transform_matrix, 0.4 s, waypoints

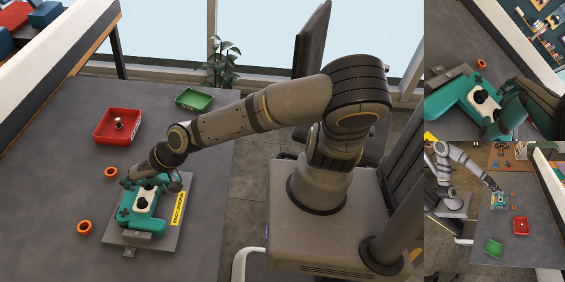R 473 86 935, 0 0 -100, 100 -1 0, 32, tips 13 9 91, 13 70 92, 6 37 62. Base. Camera 263 524 1560, 8 -71 -70, -99 -13 1
matrix: 0.011 1.000 0.003 0.473 1.000 -0.011 -0.002 0.086 -0.001 0.003 -1.000 0.935; gripper: 0.032; thumb: 0.013 0.009 0.091; index: 0.013 0.070 0.092; middle: 0.006 0.037 0.062
base: 0.000 0.000 0.000

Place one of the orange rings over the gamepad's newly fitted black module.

matrix: -0.311 0.950 -0.003 0.504 0.950 0.311 -0.004 0.107 -0.003 -0.004 -1.000 0.966
